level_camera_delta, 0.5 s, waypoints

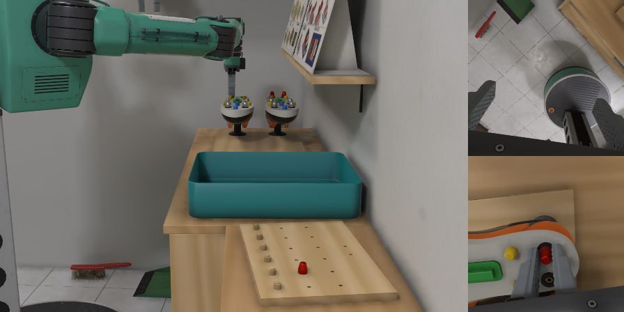R -8 267 1937, 0 100 0, -7 0 100, 15. L -299 -6 2098, 0 100 0, 55 0 -84, 110. Base. Camera 431, 0 24 97, 100 0 0

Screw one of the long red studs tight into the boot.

R500500500500619500485 L500500500500500500500
